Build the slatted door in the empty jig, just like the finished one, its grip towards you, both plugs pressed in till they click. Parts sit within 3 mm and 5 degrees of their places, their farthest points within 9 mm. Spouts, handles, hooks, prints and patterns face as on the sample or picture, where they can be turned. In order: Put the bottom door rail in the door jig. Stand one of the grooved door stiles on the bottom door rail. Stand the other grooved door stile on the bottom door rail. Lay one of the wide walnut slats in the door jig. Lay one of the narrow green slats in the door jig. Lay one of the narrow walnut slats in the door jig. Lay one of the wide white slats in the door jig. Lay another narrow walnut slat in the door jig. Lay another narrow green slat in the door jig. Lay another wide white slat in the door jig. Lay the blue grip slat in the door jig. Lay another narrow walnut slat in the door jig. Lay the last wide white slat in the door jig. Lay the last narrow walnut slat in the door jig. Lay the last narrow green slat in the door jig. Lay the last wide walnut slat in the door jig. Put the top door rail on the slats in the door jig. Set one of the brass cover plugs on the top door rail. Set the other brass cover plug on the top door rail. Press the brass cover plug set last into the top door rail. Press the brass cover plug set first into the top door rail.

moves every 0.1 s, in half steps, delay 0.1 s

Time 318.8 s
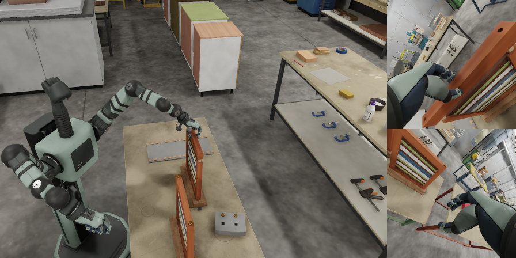C537 R420734415498600500600502493041t512512604i520566605m505566605r492534555e339688461 L505754576501600504402502479020t514478604i520445606m506445605r492463547e425698605

hold
hold
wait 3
L496496499
hold
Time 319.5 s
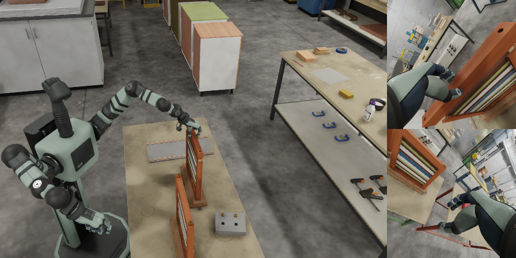C537 R420734415498600500600502493041t512512604i520566605m505566605r492534555e339688461 L505754576500600504402501479020t514478604i520445606m506445605r492463547e425699605

hold
hold
L498498496t501473489
L497502492500502500500
L497508494
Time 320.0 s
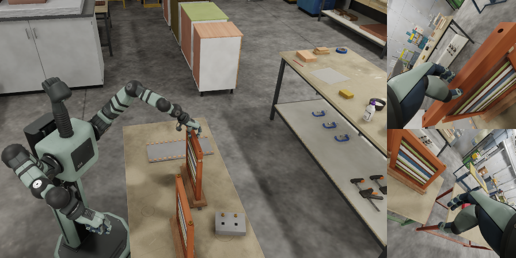C537 R420734415498600500600502493041t512512604i520566605m505566605r492534555e339688461 L505754576501600504402501479020t513478604i520445606m506445605r492463547e425698605

L498516498t502474490i498514495
L496520500
L496520502
L498516502
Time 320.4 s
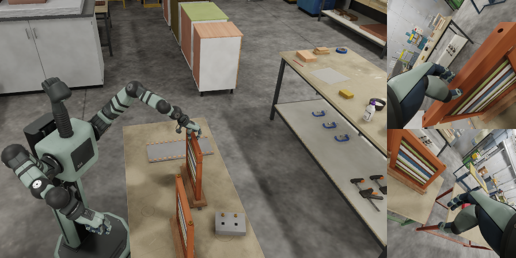C537 R420734415498600500600502493041t512512604i520566605m505566605r492534555e339688461 L505757575501600504402501480020t513478604i520445606m506445605r492463547e426699605

L498514502
L498508502
hold
hold
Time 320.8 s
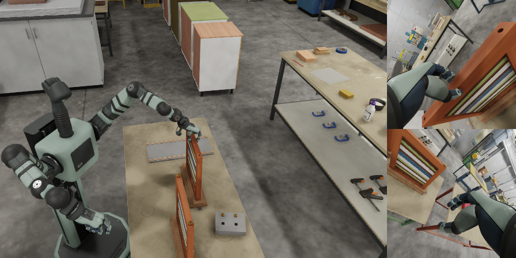C537 R420734415498600500600502493041t512512604i520566605m505566605r492534555e339688461 L505760575501600504402501480020t513478604i520445606m506445605r492463547e426700606

L498502502
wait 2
Lt501487497i499507498m499506498
Lt499500500i500501500m500501500
Lt500501500i500499500m500499500
hold
Lt500500499i500499500m500499500
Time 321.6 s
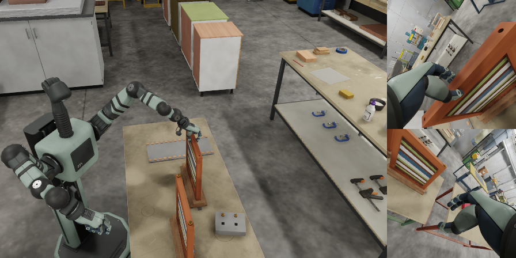C537 R420734415498600500600502493041t512512604i520566605m505566605r492534555e339688461 L505760575501600504402501480022t513480605i520445606m505445605r492463547e427700606

Li500499500m500499500
Lt500504500i500495500m500495500
Lt500507500i500492500m500492500r500501504
Lt500508500i500491499m500491499
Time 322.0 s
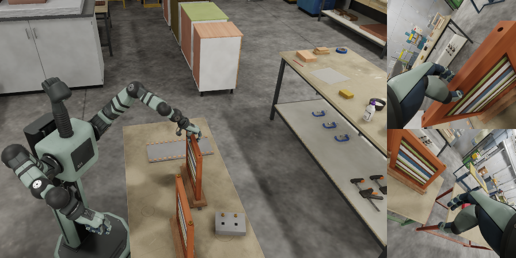C537 R420734415498600500600502493041t512512604i520566605m505566605r492534555e339688461 L505760575500600504402501480026t513481604i520442606m505442606r492463547e427700606

Lt500505500m500494500r500501504
Li500497500r500501504
Lr500501504
Lr500501504
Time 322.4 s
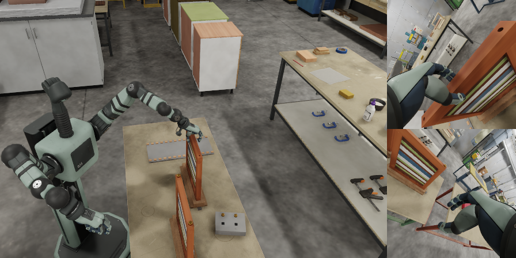C537 R420734415498600500600502493041t512512604i520566605m505566605r492534555e339688461 L505760575500600504402501480042t513489604i520433605m506434605r492465552e427700606

Lt500499500
hold
hold
L498478500
L494458499500502500500t500498500i500502500m500502500
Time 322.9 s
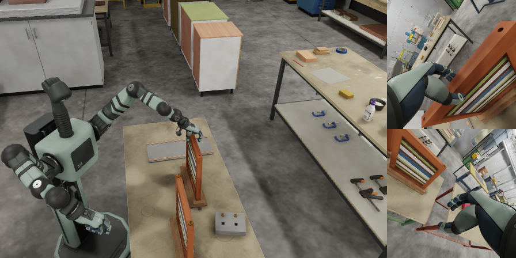C537 R420734415498600500600502493041t512512604i520566605m505566605r492534555e339688461 L505760575500600504402501480042t513488604i520433606m506433606r492466555e427700606

L479458493498508500500t500495500i500505500m500505500
L462472483498514500500i500505500m500505500
L442494473498524500500t500496500i500505500m500505500
L429516466496530502500t500499500i500502500m500501500
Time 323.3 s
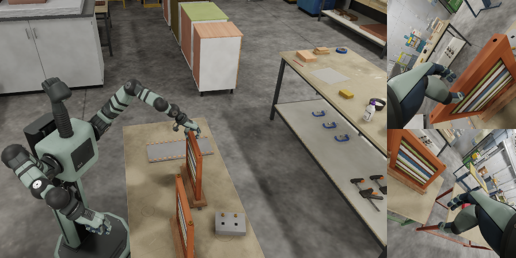C537 R420734415498600500600502493041t512512604i520566605m505566605r492534555e339688461 L501752572501600503401501486034t513484604i520437606m505437606r492466555e423697607

L430532468496534502500t500494499i500504499m500503499r500500499
L440542475496536502500t500499500i500501500m500501500r500501500
L458552487496536502500t500498500i500502500m500503500
L474562499498536500500t500493499i499504499m500505499r500500498
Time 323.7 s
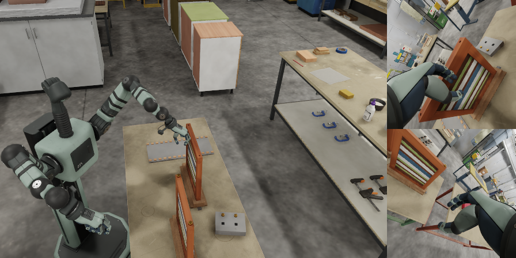C537 R419734415498600500600502493041t512512604i520566605m505566605r492534555e339688461 L487759565500600501401500511027t513480604i520441605m505440605r492466555e420697618

L485568508500536500500t500500501i500499500m500499500r500499500
L492568513500536502500t500501500i500498500m500498500r500500501e522550546
L494568515498534502500
L494570513498534500500t500502500
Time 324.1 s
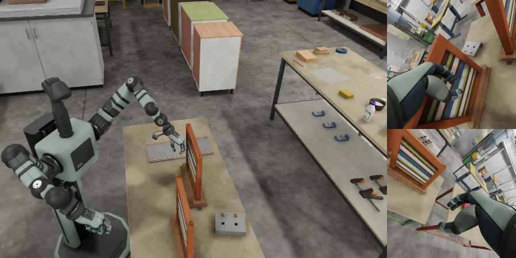C537 R420734415498600500600502493041t512512604i520566605m505566605r492534555e339688461 L483773565500600501407500538025t513479604i520441605m505441605r492466555e422706629

L492568513500536500500
L488566514500536500500
L486564514500536500500
L484560516500536500500
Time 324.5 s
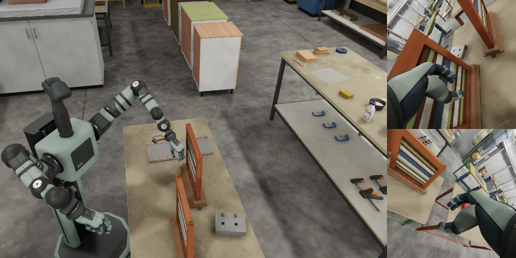C537 R420734415498600500600502493041t512512604i520566605m505566605r492534555e339688461 L482787568500600500419500558028t513481604i520440605m505440605r492467556e425716637

L480556519500536500500
L476552519500536500500
L472548520500536500500
L470544520500536502500
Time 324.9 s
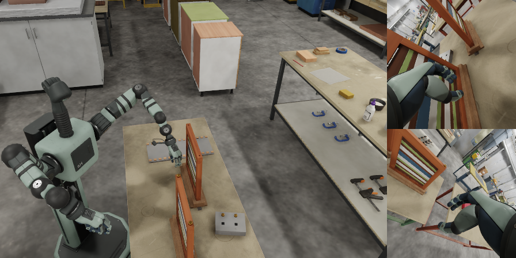C537 R420734415498600500600502493041t512512604i520566605m505566605r492534555e339688461 L478801572500600500441500580028t513481604i520440605m505440605r492467556e425725643

L468540520500536502500
L464536521500536500500e494530519
L461534523500536500500e492528519
L457532526500536500500e492518515
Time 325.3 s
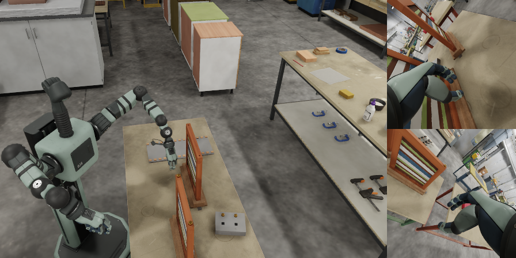C537 R420734415498600500600502493041t512512604i520566605m505566605r492534555e339688461 L472810575500600500462500592028t513481604i520440605m505440605r492467556e423731647

L455528526500536500500
L453526526500536500500
L455524526500536502500
L455524526500536502500
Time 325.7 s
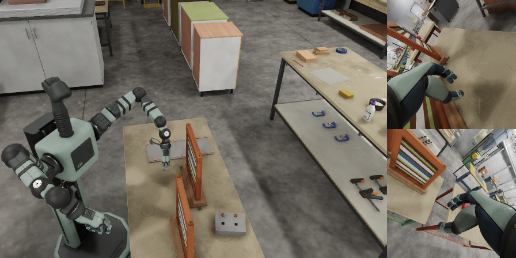C537 R420733415498600500600502493041t512512604i520566605m505566605r492534555e339688461 L461818581500600500492500600028t513481604i520440605m505440605r492467556e421735651

L457524526500534500500
L459522523500530500500
L468516516500524500500
L479510511500516500500
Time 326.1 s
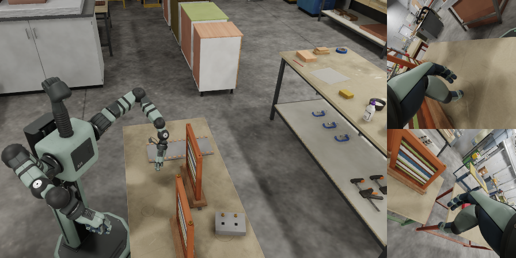C537 R420734415498600500600502493041t512512604i520566605m505566605r492534555e339688461 L453823586500600500515500599028t513481604i520440605m505440605r492467556e420736652

L489504505500508500500
hold
hold
hold
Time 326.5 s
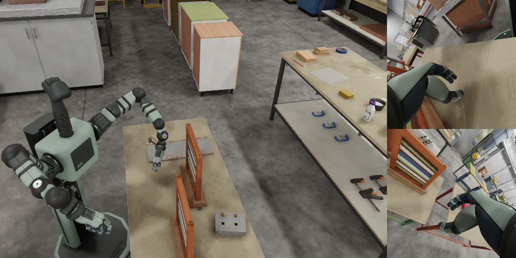C537 R420734415498600500600502493041t512512604i520566605m505566605r492534555e339688461 L449825587500600500525500597028t513481604i520440605m505440605r492467556e420736652

B499501500
B496503499
B492507497
L497498504500500500500 B488512496
B484516496
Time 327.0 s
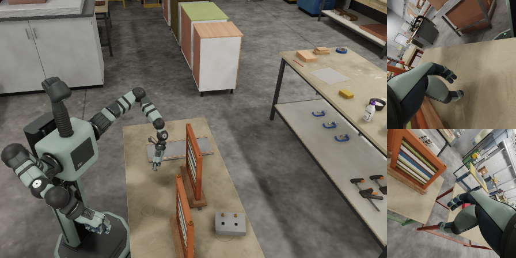C537 R419734415498600500600502493041t512512604i520566605m505566605r492534555e338688463 L449825588500600500525500597028t513481604i520440605m505440605r492467556e419736653

B480519495
B477522493
B473526492
B470529491
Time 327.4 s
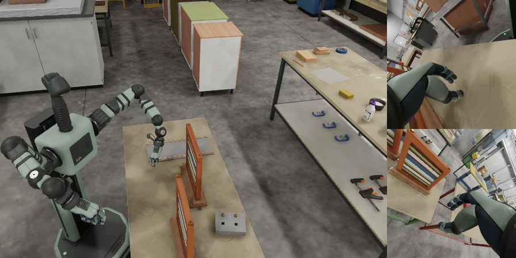C537 R412734426498600500600502491041t512512604i520566605m505566605r492534555e332688474 L445825598500600500527500596028t513481604i520440605m505440605r492467556e417736663

B467532490
B464535489
B460538489
B458540488
